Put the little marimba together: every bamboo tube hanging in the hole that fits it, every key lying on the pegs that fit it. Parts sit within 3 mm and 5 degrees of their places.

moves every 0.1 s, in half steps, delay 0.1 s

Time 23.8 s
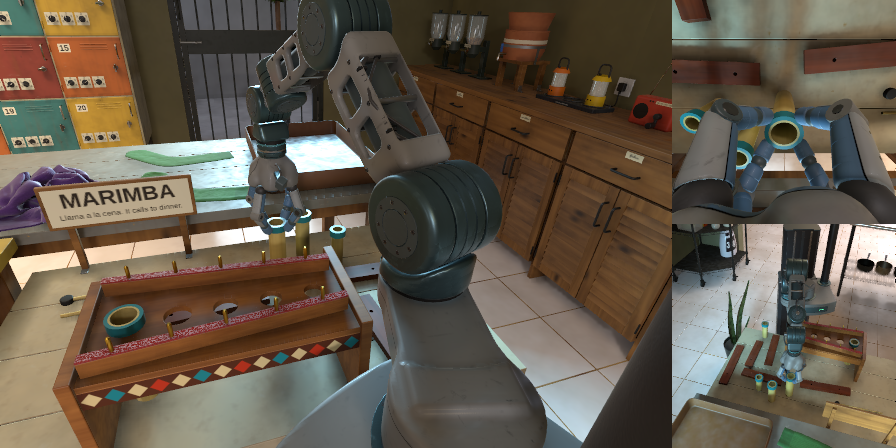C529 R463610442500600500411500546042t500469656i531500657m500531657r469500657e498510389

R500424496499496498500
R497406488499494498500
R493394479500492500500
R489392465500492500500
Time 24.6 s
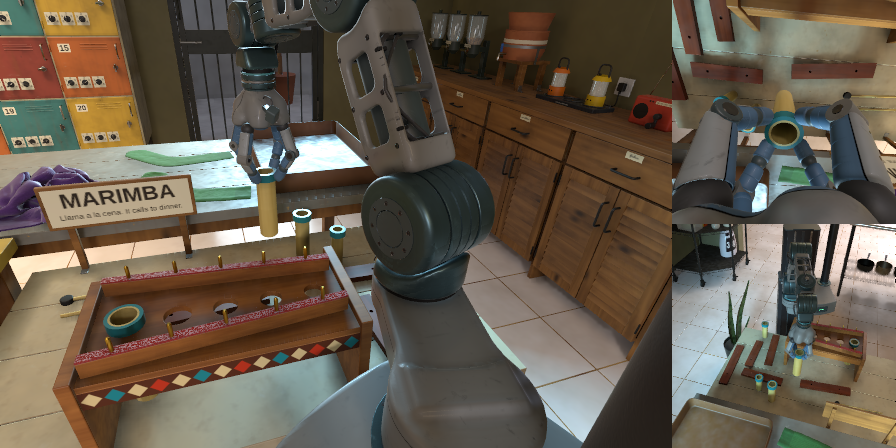C529 R460574431500600500408500538042t500469656i531500657m500531657r469500657e503497374

R471440404497492499500e518478446
R469448400497490499500e518484451
R470452397497490499500
R469454396497490499500
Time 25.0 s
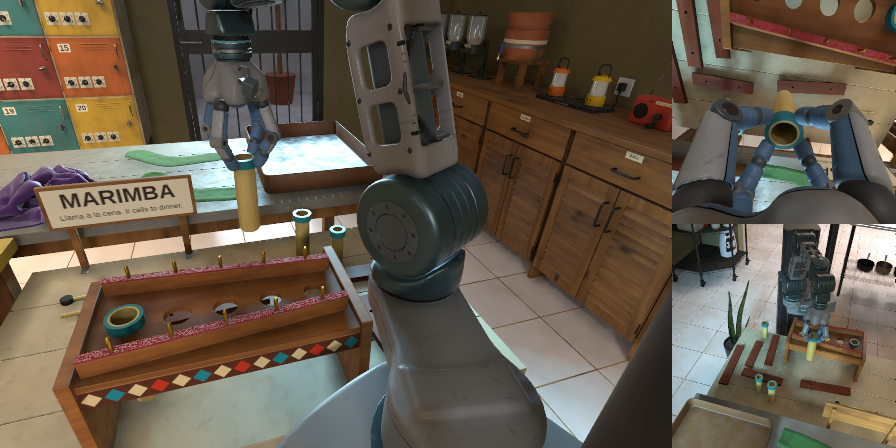C529 R454561412500600501405500532042t500469656i531500657m500531657r469500657e506492362

R467456394499490498500
R467458396500492500500
R467458396498492501500
R469464396497490499500
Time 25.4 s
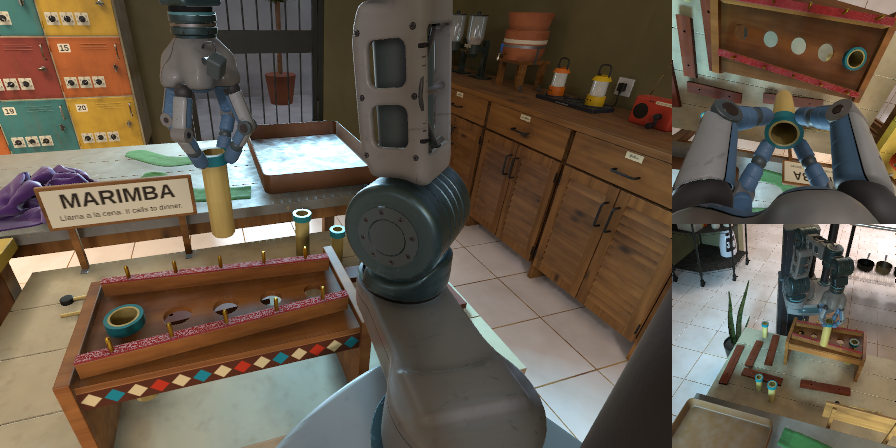C529 R448552391500600501403500526042t500469656i531500657m500531657r469500657e509490352

R468478392499490498500
R468508398500490500500
R471544410500492500500
R480570435499492498500
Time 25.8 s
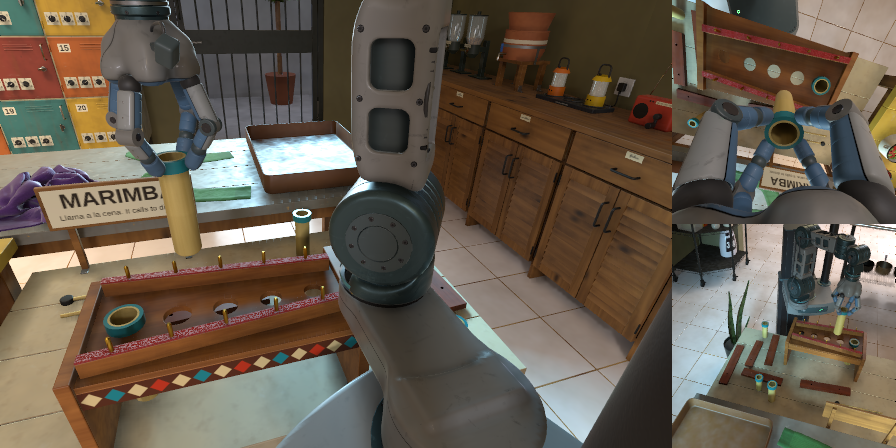C529 R441548369500600500402500519042t500469656i531500657m500531657r469500657e509489346

R488578464497492499500
R496570486498494501500
R501552497499496503500
R500530500
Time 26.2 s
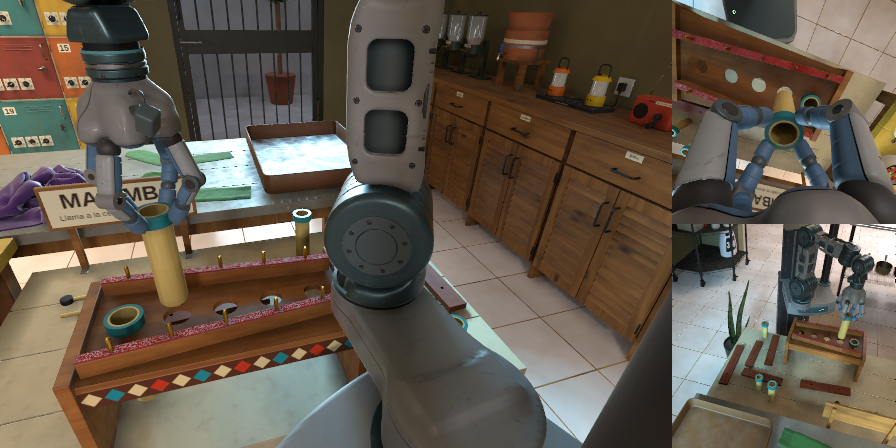C529 R438563360501600500401501514042t500469656i531500657m500531657r469500657e508489345

R500512500
hold
hold
hold
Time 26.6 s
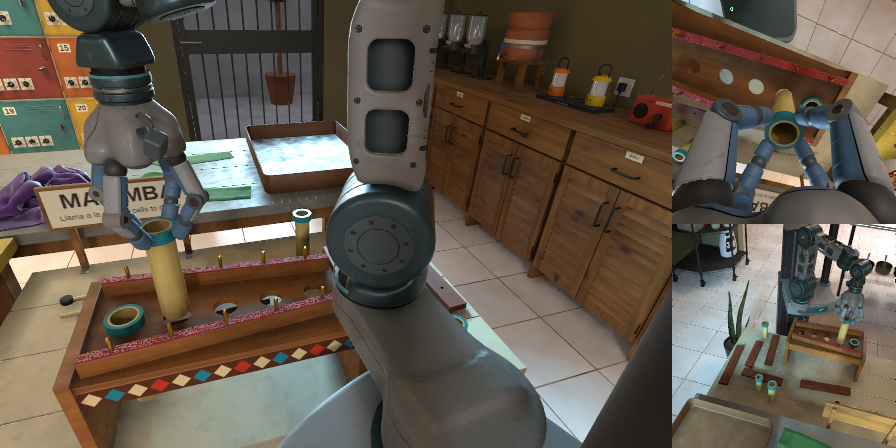C529 R438567360500600500401500513042t500469656i531500657m500531657r469500657e508489346

R500510500
R500520500500502500500
R500520500502514499500
R500514500502530499500
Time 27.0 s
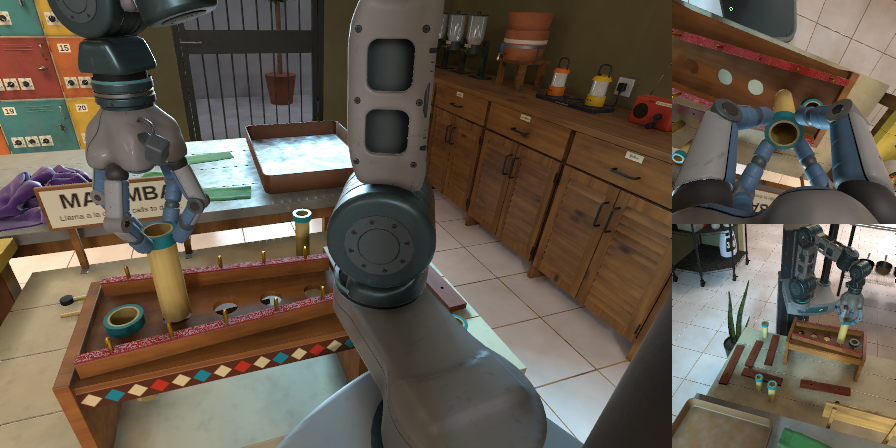C529 R438569360500600500401500514042t500469656i531500657m500531657r469500657e508489346

R500512500501538502500
R500516500501538502500
R500528500500530500500
R500546500500522500500
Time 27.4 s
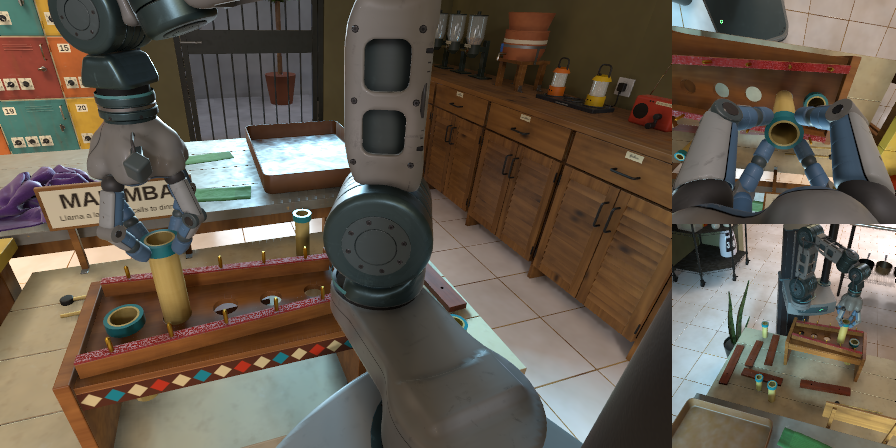C529 R438572360499600501407499537042t500469656i531500657m500531657r469500657e507489345

R500566500500512500500
R503580501
R500586500
R500584500
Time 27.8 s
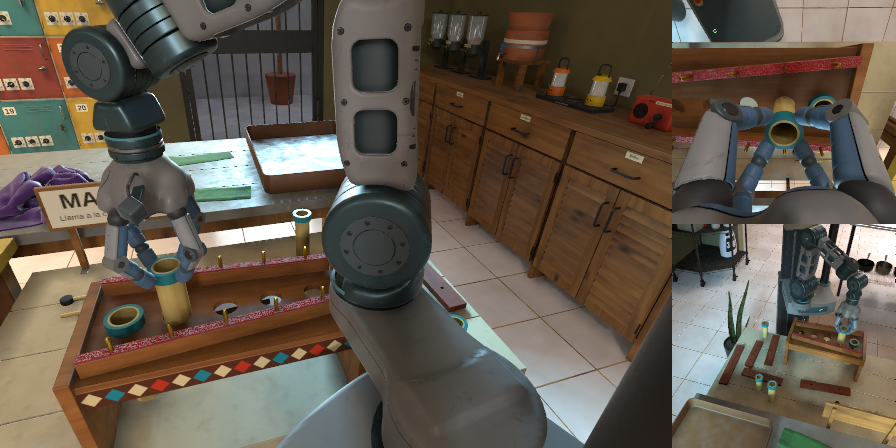C529 R438585360500600501411500546042t500469656i531500657m500531657r469500657e502489346

R500568500
R500548500
R502526499t500510496i485499494m499483493r516499493
R502514499i485499494m499483493r516499493
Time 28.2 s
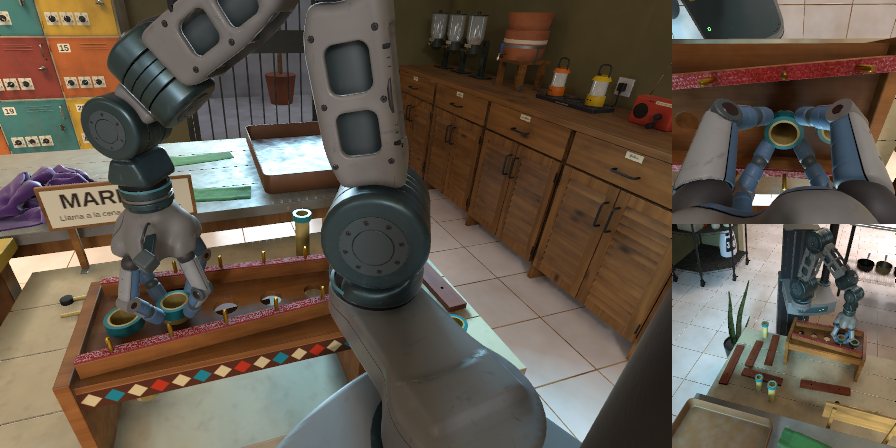C529 R438599360500600501411500546042t500469656i531500657m500531657r469500657e494491348

Ri485499494m499483493r516499493
Ri485499494m499483493r516499494
Ri485499494m499483493r516499494
Ri485499494m499483493r516499494
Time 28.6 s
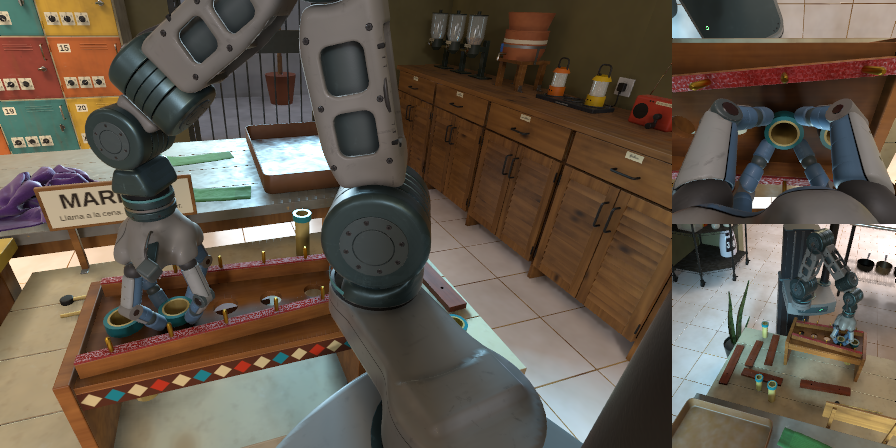C529 R438601360500600501411499546042t500469656i531500657m500531657r470500657e493491348

Ri485499494m499483493r516499494
Rt500505498i492499497m500491497r508499497
Rt500500499i501500500m500499500r500500499
Rt500498500i502500500m500502500r498500500
Rt500496500i504500500m500504500r496500500
Rt500493501i506500500m500507500r493500500
Rt500493501i506500500m500507500r493500500
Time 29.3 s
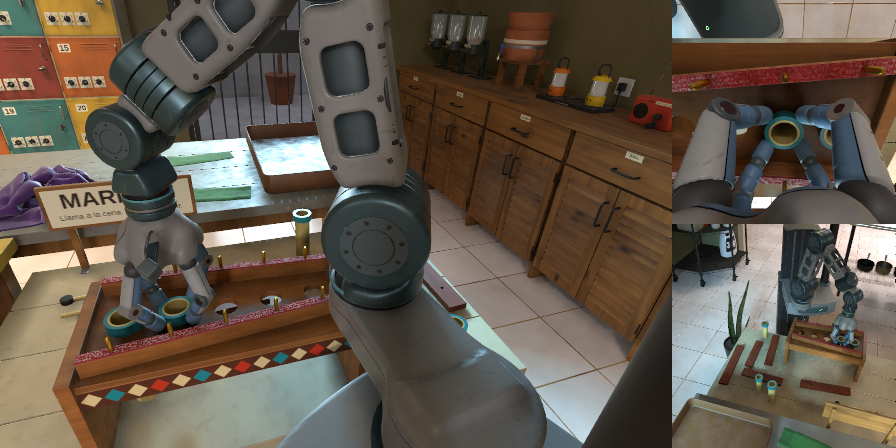C529 R438601360500600501411499546047t500467656i533500657m500533657r467500657e493491348

hold
hold
R500488500
R500464500
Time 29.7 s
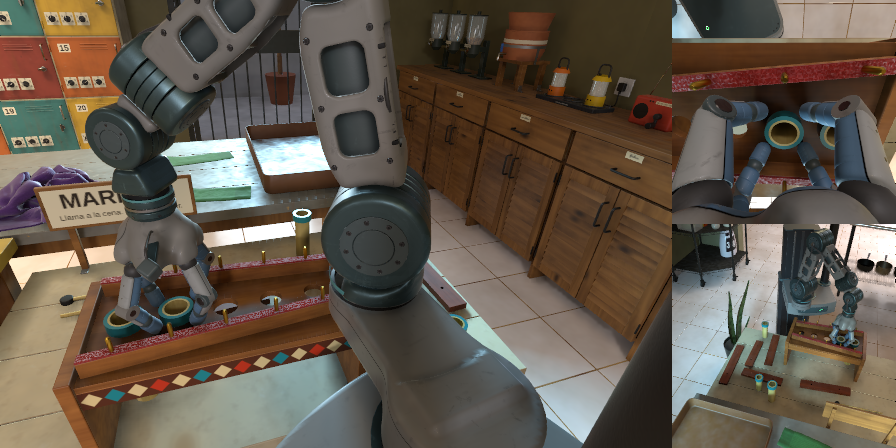C529 R438601360500600501411499546060t500460657i539500657m500540657r460500657e493491348

R504438509e541494504
R508418523
R518418547
R526434574
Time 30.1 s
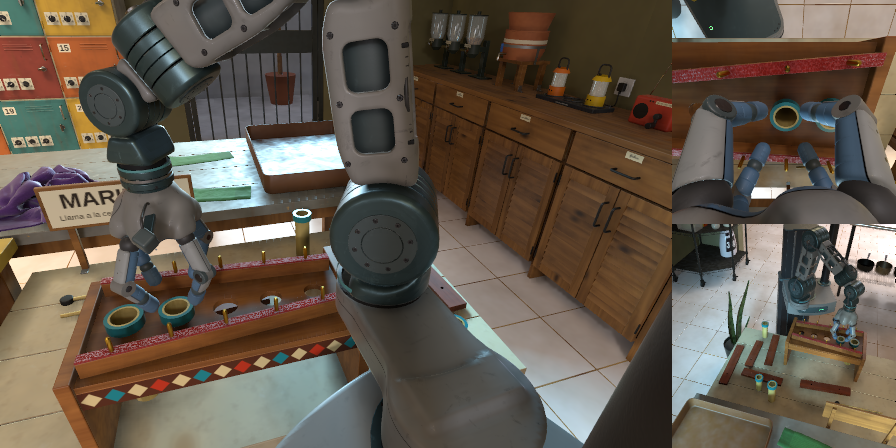C529 R439590362500600501411499546061t500460657i539500657m500540657r460500657e501490348

R533462595
R539488608
R541508609
R539520608500500500500
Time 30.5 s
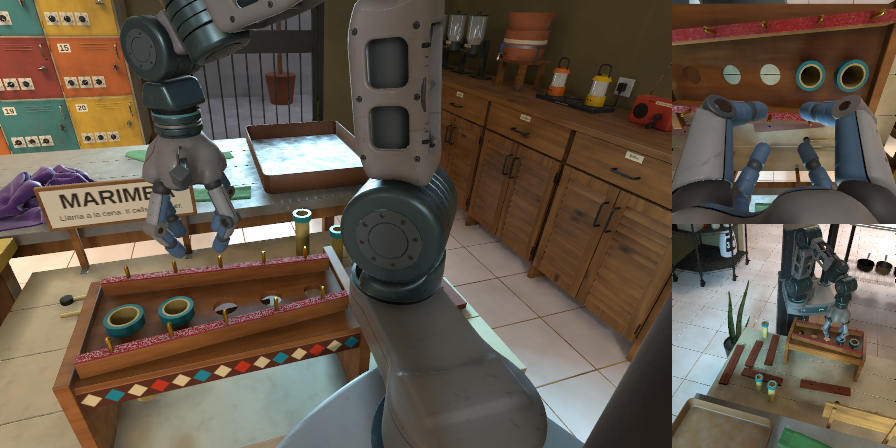C529 R445580379500600501411500546061t500460657i539500657m500540657r460500657e507490351

R539526608
R540526607
R540526607
R540526607
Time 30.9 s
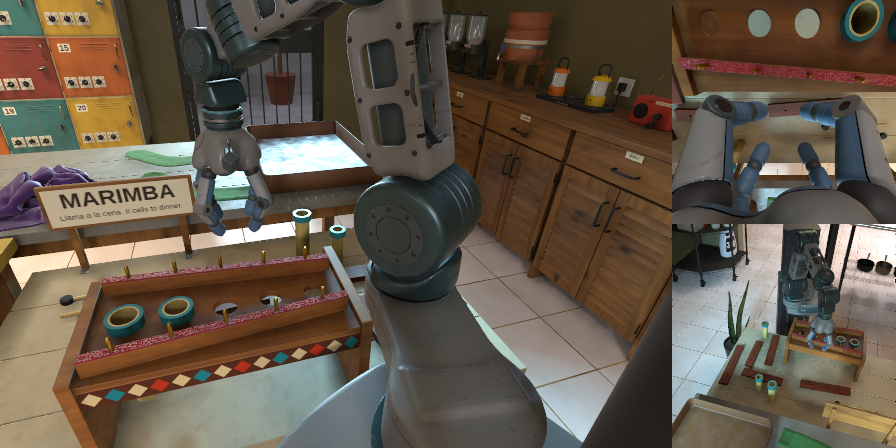C529 R454585402500600500411500546061t500460657i539500657m500540657r460500657e506492360

R539526608
R539526608
R539526608
R538528606
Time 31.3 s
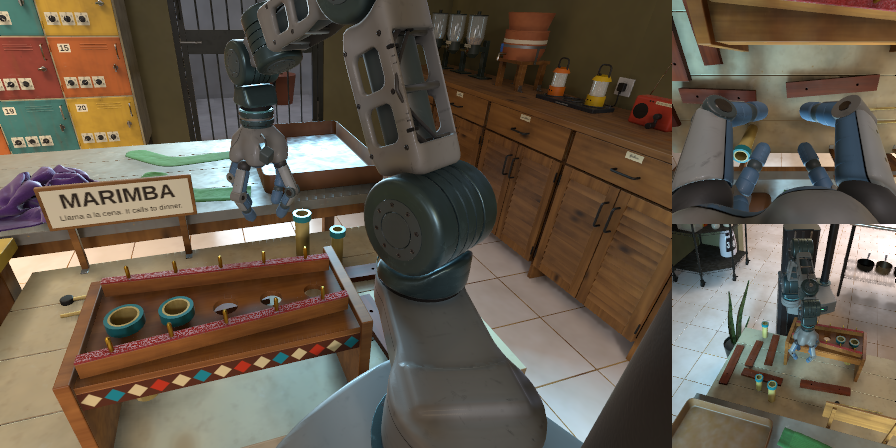C529 R462590424500600500411500546061t500460657i539500657m500540657r460500657e504497373

R538528606
R538528606500500500500
R538528601
R532530593
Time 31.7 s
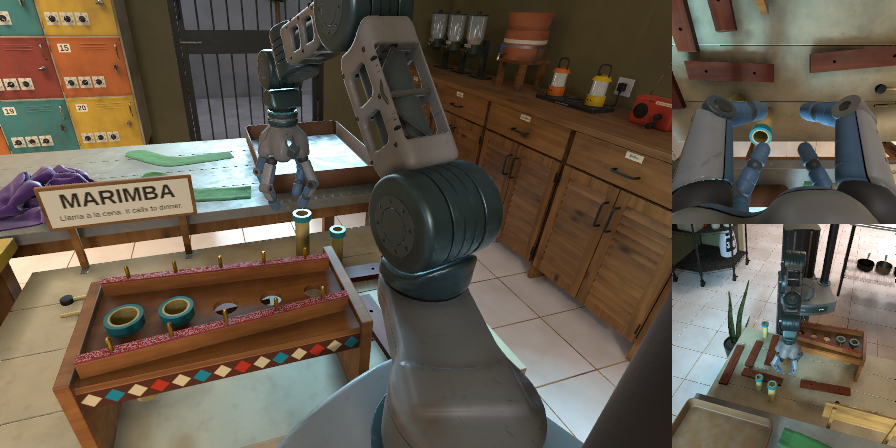C529 R470596446500600499411500546061t500460657i539500657m500540657r460500657e503506387

R524532570
R512534543
R504528518
R500514504
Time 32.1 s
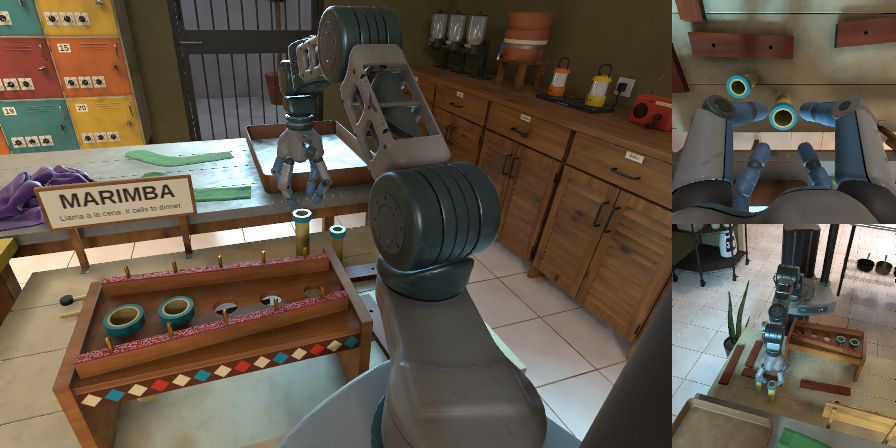C529 R476603461500600499411500546061t500460657i539500657m500540657r460500657e503516398

hold
R499500498
hold
R499504498
